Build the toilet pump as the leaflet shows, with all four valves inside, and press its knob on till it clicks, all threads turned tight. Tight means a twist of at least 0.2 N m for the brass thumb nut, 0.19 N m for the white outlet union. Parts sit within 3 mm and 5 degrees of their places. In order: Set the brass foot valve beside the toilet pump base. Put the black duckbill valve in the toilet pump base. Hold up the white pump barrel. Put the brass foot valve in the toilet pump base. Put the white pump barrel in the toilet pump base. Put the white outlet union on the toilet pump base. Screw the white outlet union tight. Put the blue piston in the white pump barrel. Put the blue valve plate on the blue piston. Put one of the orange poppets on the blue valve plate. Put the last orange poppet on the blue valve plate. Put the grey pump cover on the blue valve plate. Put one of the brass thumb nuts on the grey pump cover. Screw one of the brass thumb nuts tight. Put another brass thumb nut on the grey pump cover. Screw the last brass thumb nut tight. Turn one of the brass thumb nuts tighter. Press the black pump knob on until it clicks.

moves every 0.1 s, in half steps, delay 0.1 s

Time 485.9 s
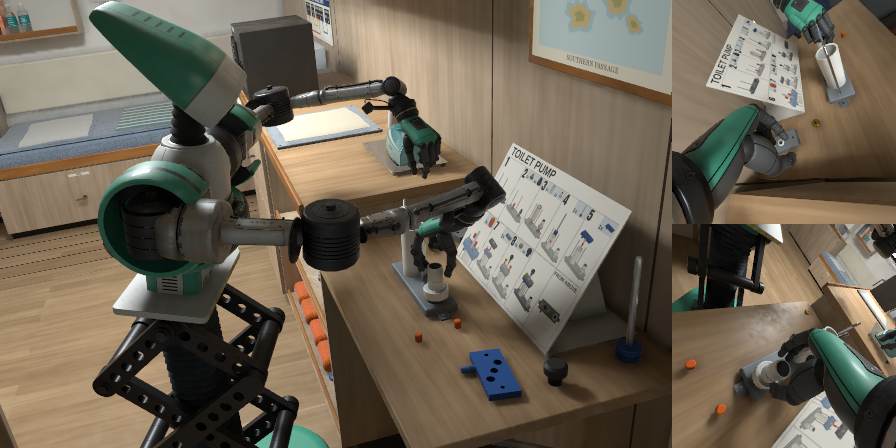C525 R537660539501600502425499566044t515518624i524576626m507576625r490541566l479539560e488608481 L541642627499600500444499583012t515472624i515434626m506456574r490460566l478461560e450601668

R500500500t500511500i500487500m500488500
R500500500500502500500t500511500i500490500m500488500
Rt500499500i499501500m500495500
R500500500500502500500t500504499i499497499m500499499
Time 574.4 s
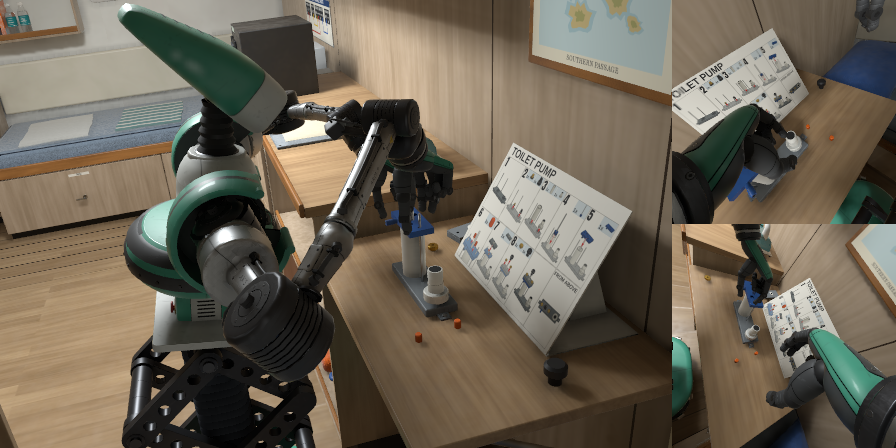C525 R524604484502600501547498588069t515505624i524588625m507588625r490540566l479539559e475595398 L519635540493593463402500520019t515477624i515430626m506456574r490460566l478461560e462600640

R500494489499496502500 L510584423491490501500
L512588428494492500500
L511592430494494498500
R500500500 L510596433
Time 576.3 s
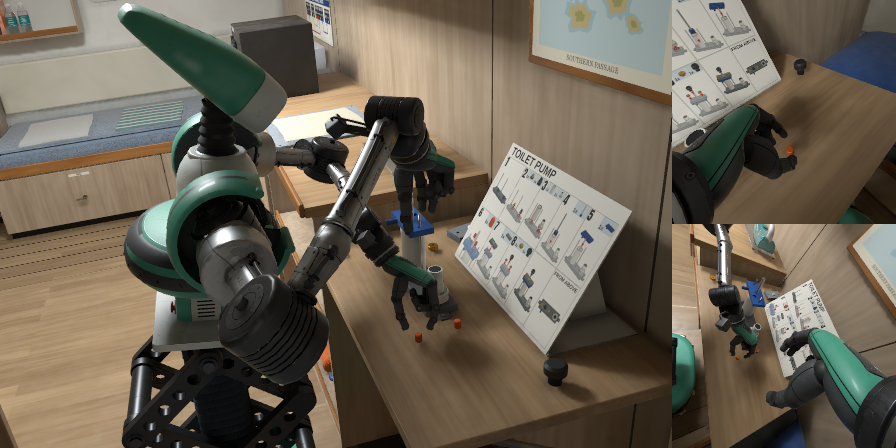C525 R524603482501600501546499589069t515505624i524588625m507588625r490540566l479539559e475595397 L524676509495590457401501514019t515477624i515430626m506456574r490460566l478461560e483625617

L500520500t500494499i500506499m500500499r500500499l501500499
L500512500500502500500t500501500i500499500m500500501r500500501l501500500
Lt500497500i500504499m501500500r500501500
Lt499502501i499498501m500500501r500500501
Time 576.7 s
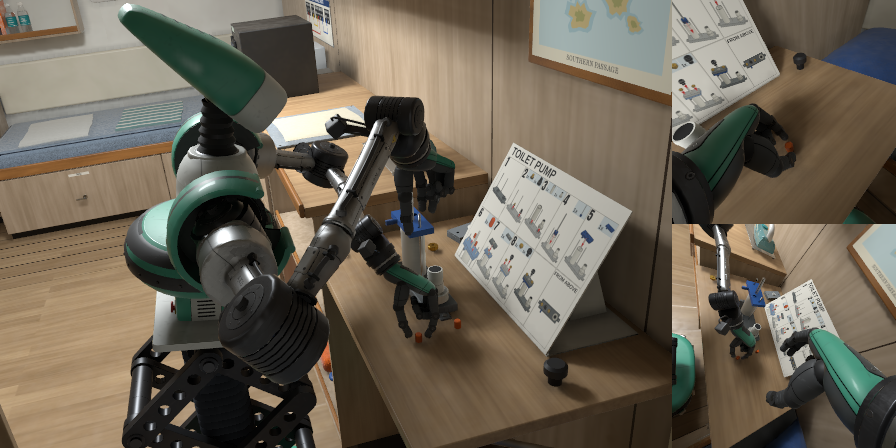C525 R524603482501600501546499589069t515505624i524588625m507588625r490540566l479539559e475595397 L524680509495590458401501514011t515472624i516435625m506456574r490460566l479461559e482627617

Lt500502501
hold
Lt500495500i500506500
Li501507500
Lt500494500i501508500
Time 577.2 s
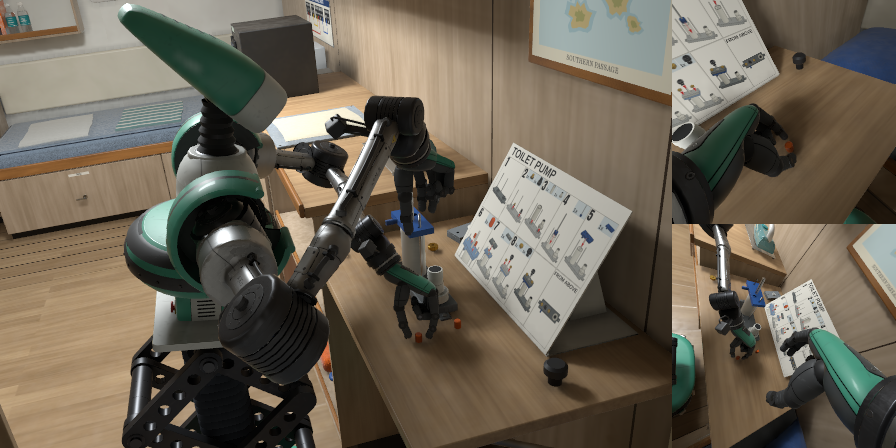C525 R524603482501600501546499589069t515505624i524588625m507588625r490540566l479539559e475595397 L524680509495590458401501515010t515471625i515436626m506457574r490460566l479461559e482627617

Lt500495500i501507500
Lt500496500i501507500
Lt500499500i500504499
Lt500494498i501508497m500500499r500500499l500500499
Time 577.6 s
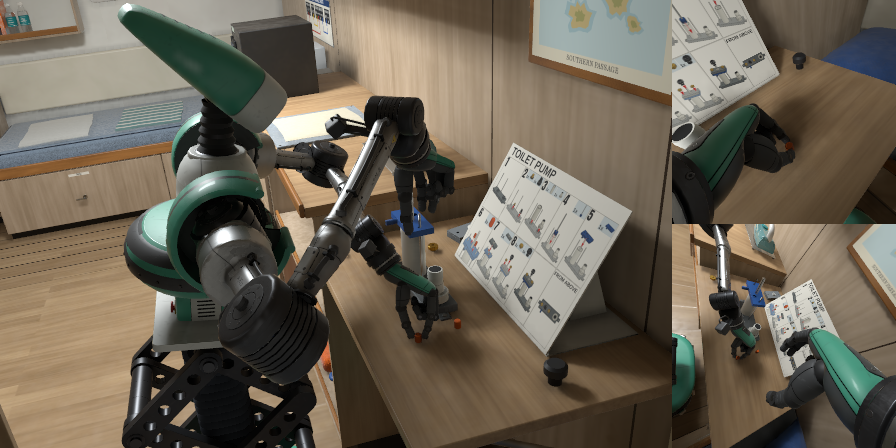C525 R524603482501600501546499589069t515505624i524588625m507588625r490540566l479539559e475595397 L524680509495590458401501515003t515467625i516442627m506456575r490460566l479461559e482627617

Lt501489496i502511495m500500497r500500497l500500498
Lt501485495i502513495l500500497
Lm500500497r500500497
Lm500500497r500500497l501499497
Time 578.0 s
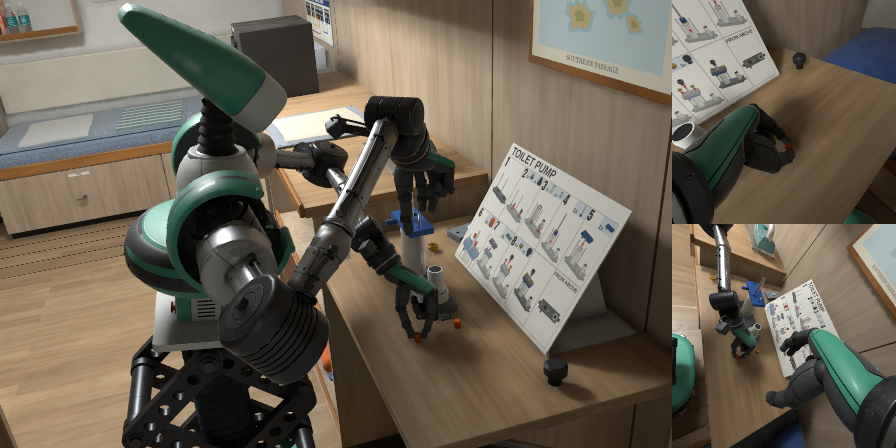C525 R524603482501600501546499589069t515505624i524588625m507588625r490540566l479539559e475595397 L524680510495590458401501514002t515467624i516443626m506456572r490460564l479461557e482627617

Li503514495m500500497r500500497
Lt502487496i502514495m500500497r500500497l501499498
Lm500500497r500500497l500500498
hold
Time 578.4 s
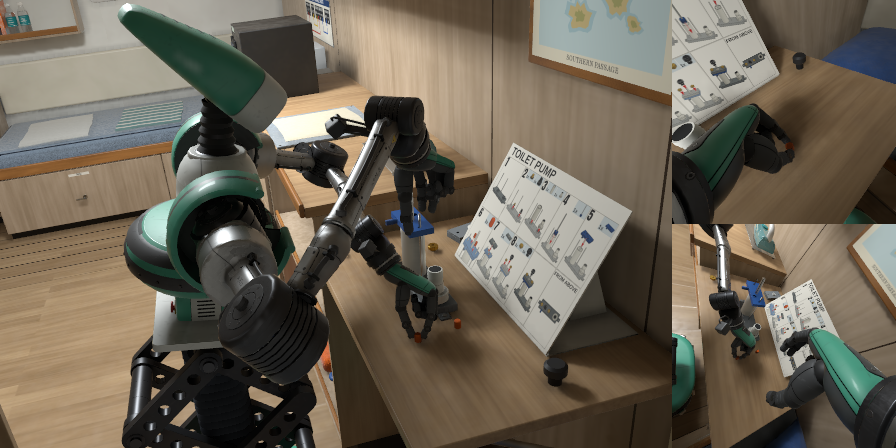C525 R524603482501600501546499589069t515505624i524588625m507588625r490540566l479539559e475595397 L524680510495590458401501514002t515466624i516443626m506456568r490460560l479460554e482627617

L500496500m500500497r500499497l500500498
L500484500
L499466502
L501446509i502513495m500500497r499499499l500499499e505468510
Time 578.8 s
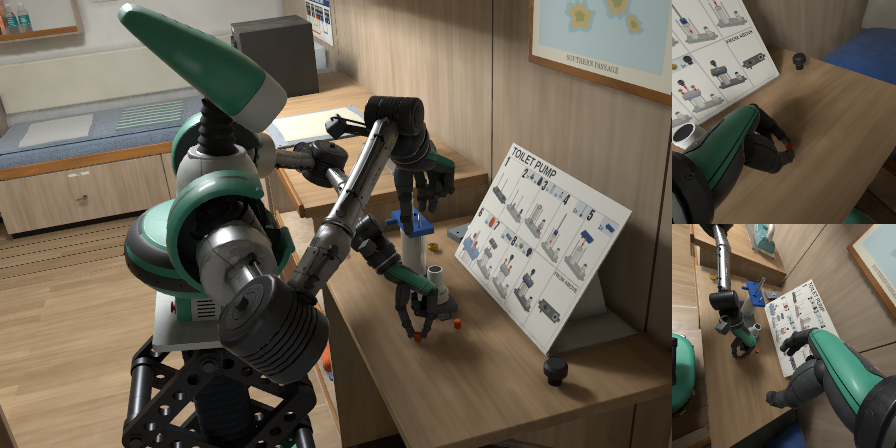C525 R524603482501600501546499589069t515505624i524588625m507588625r490540566l479539559e475595397 L524679509494590458401501515002t515466624i516443626m506456566r490459557l479460552e482626617

L502432518e501458520
L508422537502496501500e493450531
L512416554500494500500m500499499r500499499l500499499e480448542
L522414568500490500500
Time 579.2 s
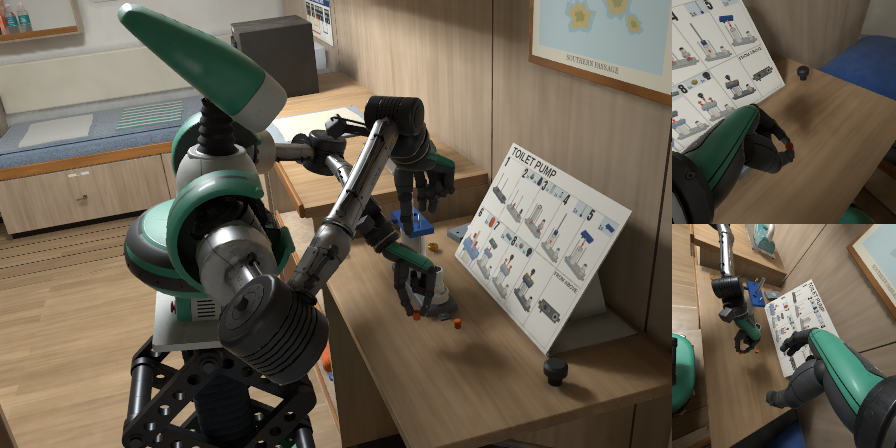C525 R524603482501600501546499589069t515505624i524588625m507588625r490540566l479539559e475595397 L525667513495590458401501513002t515467624i516444626m506456563r490459557l479459551e482619620

L526418574499484502500
L531422576501482503500
L535426577502480501500
L536428580500482500500
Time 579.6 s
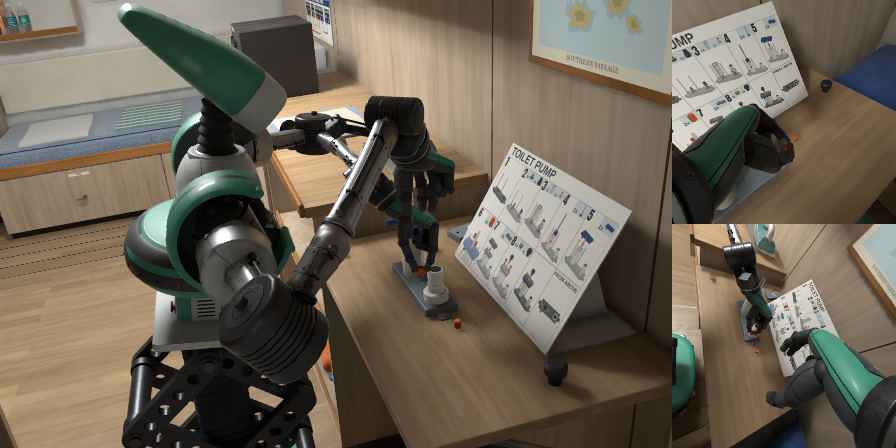C525 R524603482501600501546499589069t515505624i524588625m507588625r490540566l479539559e474595397 L531648529499591458400500502002t515467624i516444626m507455562r490458556l478458551e474608631

L536430582500484500500e460462534
L534432585500486500500e458462531
L532434587500488500500
L528440591500492500500
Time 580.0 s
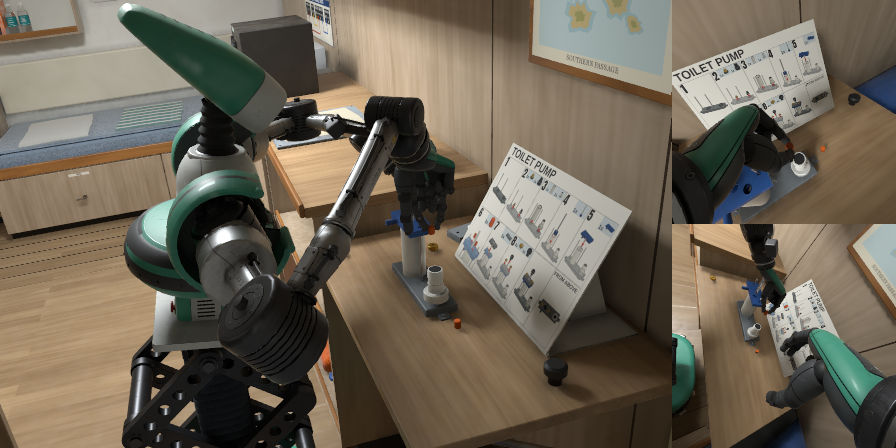C525 R524603482501600501546499589069t515505624i524588625m507588625r490540566l479539559e475596397 L538635546505591458400501491002t515467624i516444626m507455562r490458556l478458551e465601638

L524444595
L516454600500498500500
L505468600
L480504587
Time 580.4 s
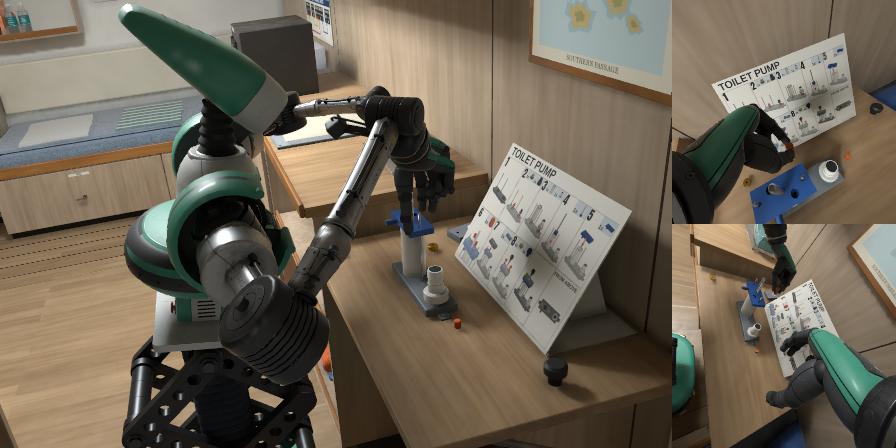C525 R524603482501600501546499589069t515505624i524588625m507588625r490540566l479539559e475595397 L543624565506591458401501488002t515467624i516444626m507455562r490458556l478458551e454599643

L460540568
L449562534
L453564506
L463552490
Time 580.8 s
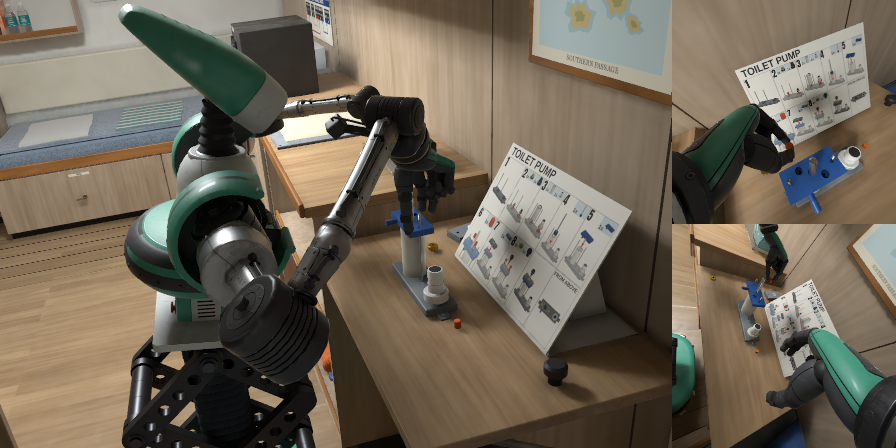C525 R524603482501600501546499589069t515505624i524588625m507588625r490540566l479539559e475596397 L536630577506591458401501488002t515467624i516444626m507455562r490458556l478458551e442601647

L476536491
L488518493
L495508496
L498502499
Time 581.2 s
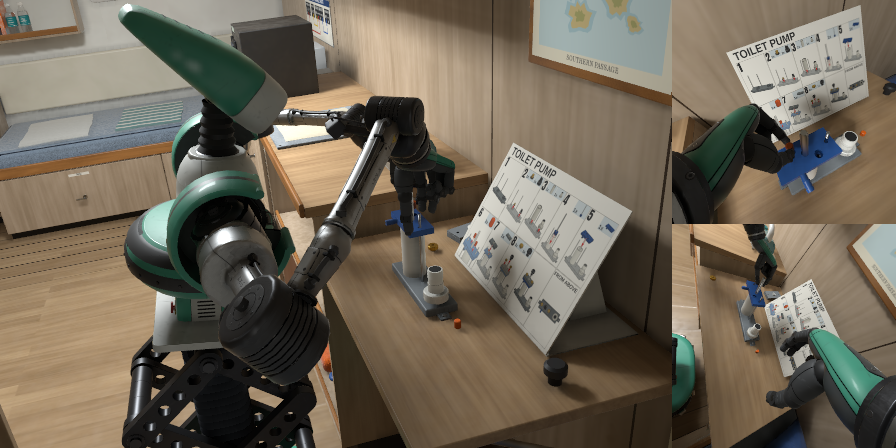C525 R524603482501600501546499589069t515505624i524588625m507588625r490540566l479539559e475595397 L531639575506591458401501488002t515467624i516444626m507455562r490458556l478458551e438603647

hold
hold
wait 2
L502508501499500502500e503494499
L504514501t503486496r500499500
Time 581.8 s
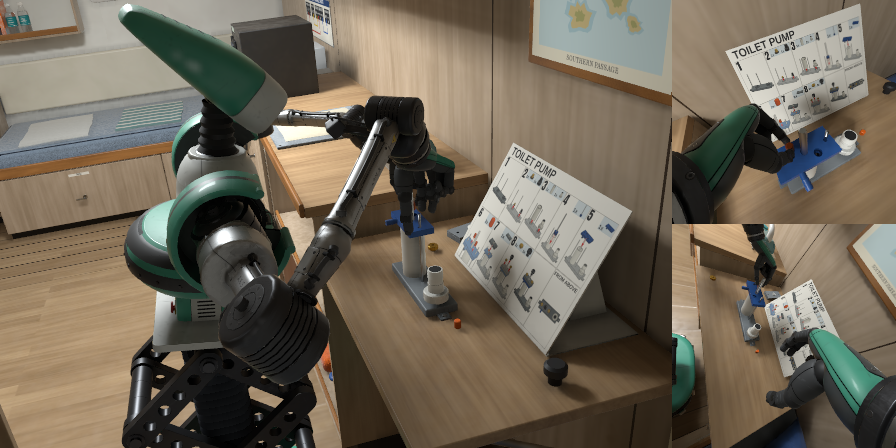C525 R524603482501600501546499589069t515505624i524588625m507588625r490540566l479539559e475595397 L531639575505591458401500488002t515467624i516444626m507455562r490458556l478458551e438603647

L502512501
hold
hold
hold
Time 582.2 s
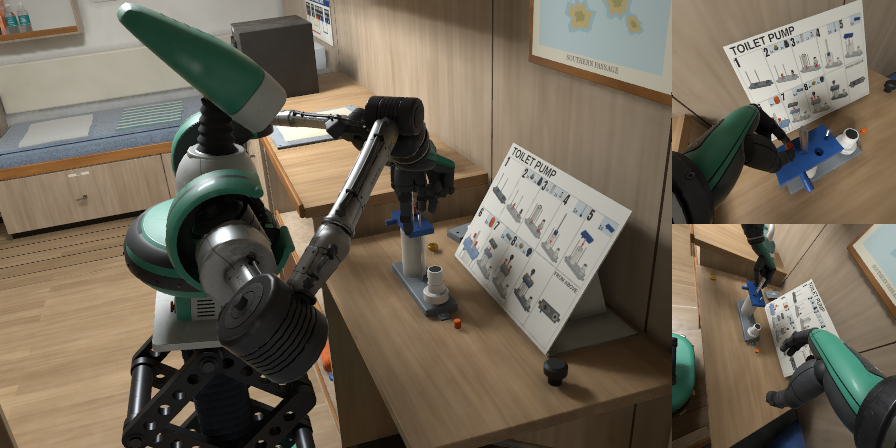C525 R524603482501600501546499589069t515505624i524588625m507588625r490540566l479539559e474595397 L531641575505590458401500488002t516466624i516443626m507455562r490457556l478458551e438602647

L500500500498500499500
L500502500
L499504502
L500504500499500502500
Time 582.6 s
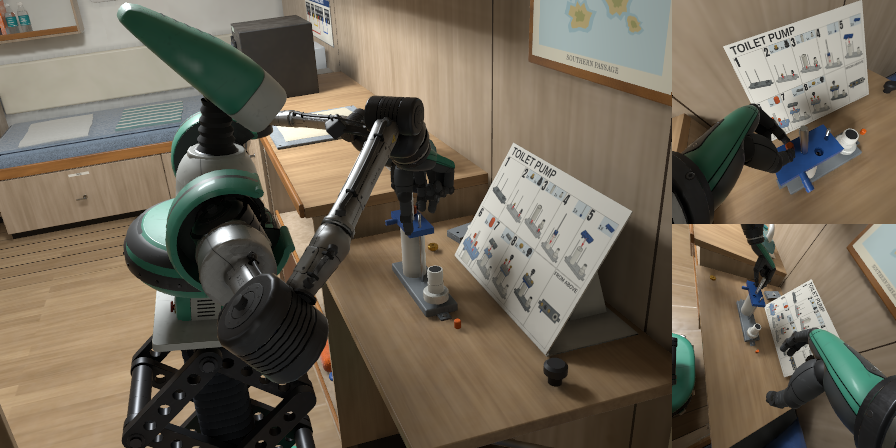C525 R524603482501600501546499589069t515505624i524588625m507588625r490540566l479539559e474595397 L531641575505590457401500488002t516466624i516443626m507455562r490457556l478458551e437603647

L500504500
L500504500
L500504500
L500506500
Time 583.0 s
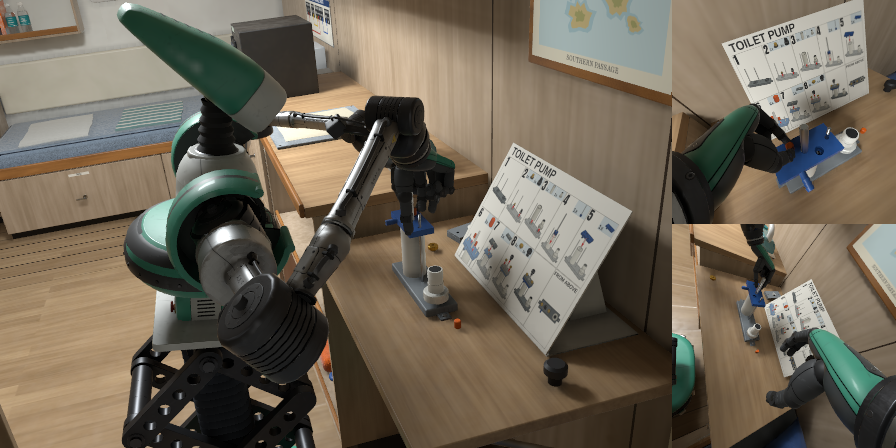C525 R524603482501600501546499589069t515505624i524588625m507588625r490540566l479539559e474595397 L531642575504590457401499488002t516466624i516443626m507455562r490457556l478458551e438603647

L500506500
hold
hold
Lt501490497i502510497
Lt500497499i500503499
